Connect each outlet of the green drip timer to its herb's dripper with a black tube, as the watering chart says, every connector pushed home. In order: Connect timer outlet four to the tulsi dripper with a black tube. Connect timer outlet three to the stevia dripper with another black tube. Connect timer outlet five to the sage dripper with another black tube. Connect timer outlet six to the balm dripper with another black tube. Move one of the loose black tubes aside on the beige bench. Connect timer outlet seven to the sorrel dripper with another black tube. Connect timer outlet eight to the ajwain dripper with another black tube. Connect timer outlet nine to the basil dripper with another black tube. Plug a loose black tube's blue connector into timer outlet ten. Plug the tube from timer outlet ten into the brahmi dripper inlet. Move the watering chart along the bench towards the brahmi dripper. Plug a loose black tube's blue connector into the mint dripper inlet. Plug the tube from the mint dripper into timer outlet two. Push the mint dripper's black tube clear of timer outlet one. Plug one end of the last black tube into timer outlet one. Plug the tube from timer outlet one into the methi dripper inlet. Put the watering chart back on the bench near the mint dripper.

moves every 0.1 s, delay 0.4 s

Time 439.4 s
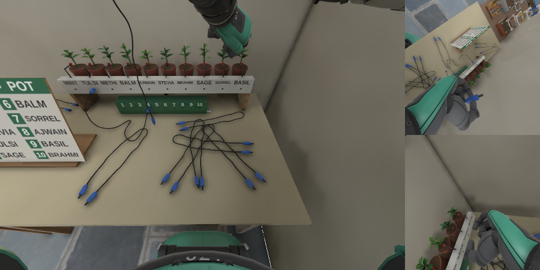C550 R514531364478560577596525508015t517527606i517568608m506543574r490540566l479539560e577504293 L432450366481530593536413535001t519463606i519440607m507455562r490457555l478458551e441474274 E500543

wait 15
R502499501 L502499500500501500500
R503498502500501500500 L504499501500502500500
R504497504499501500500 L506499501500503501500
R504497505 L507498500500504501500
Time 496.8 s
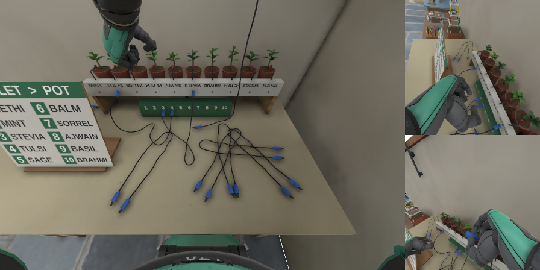C550 R519491365433573487471490595003t519533607i518556609m507545562r490543556l478542550e595506285 L459535352527571566595468496014t517473606i518433607m506457574r490460566l478461559e400498276 E500543

R492457496503502503500
R492458496502502503500 L499499499
R492460495502501503500 L499499500501500500500
R493466496502501502500t500513493
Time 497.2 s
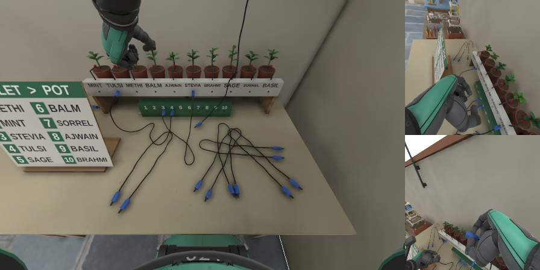C550 R516473364429570492474485595003t519533607i518556609m507545562r490543556l478542550e588498285 L459534351527571566595468496014t517473606i518433607m506457574r490460566l478461559e399498275 E500543

R495475497
R497485498501501501500
hold
hold
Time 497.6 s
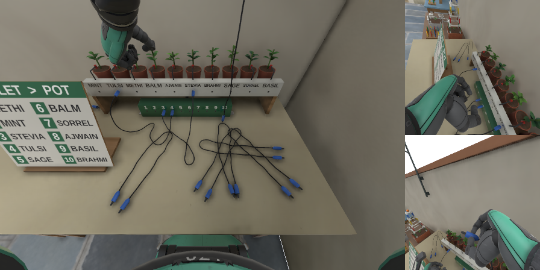C550 R513456363426567495476481595003t519533607i518556609m507545562r490543556l478542550e577489285 L459534351527570566595468495014t517473606i518433607m506457574r490460566l478461559e399498275 E500543

hold
hold
L499499499
hold
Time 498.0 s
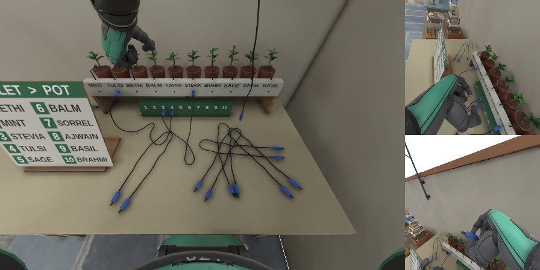C550 R511451362425566496477479595003t519533607i518556609m507545562r490543556l478542550e571485284 L458534351527570566595468495014t517473606i518433607m506457574r490460566l478461559e399498275 E500543

hold
hold
hold
L500500500
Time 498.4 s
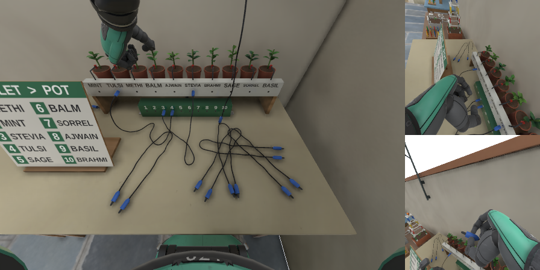C550 R511451362425566497477479595003t519533607i518556609m507545562r490543556l478542550e571485284 L458534351527570566595468495014t517473606i518433607m506457574r490460566l478461559e399498275 E500543

hold
hold
hold
hold
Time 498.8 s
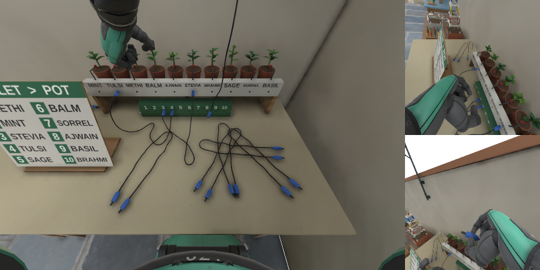C550 R511451362425566497477479595003t519533607i518556609m507545562r490543556l478542550e571485284 L458534351527570566595468495014t517473606i518433607m506457574r490460566l478461559e399498275 E500543

hold
hold
hold
hold
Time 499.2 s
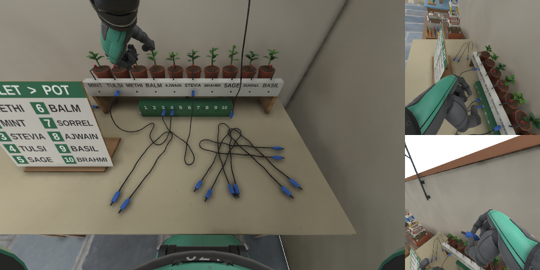C550 R511451362425566497477479595003t519533607i518556609m507545562r490543556l478542550e571485284 L458534351527570566595468495014t517473606i518433607m506457574r490460566l478461559e399498275 E500543

hold
hold
hold
hold
